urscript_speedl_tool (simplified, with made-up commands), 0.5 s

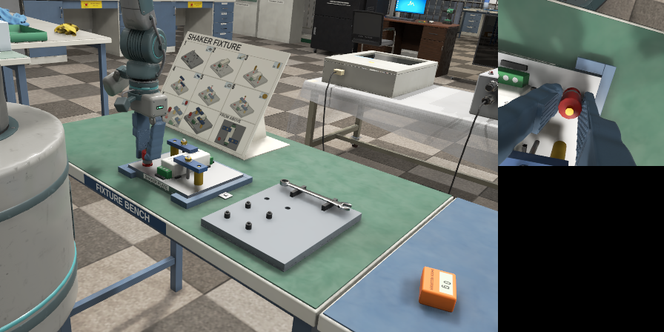R -216 404 993, -1 100 -1, -71 0 70, 23. Base. Camera 450, 3 39 92, 100 -7 0

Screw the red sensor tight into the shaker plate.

speedl(in_tool([-0.010, -0.003, 0.000, 0.00, 0.00, 0.92]), a=5)
rq_move(152)
set_base([0.000, 0.000, 0.000])
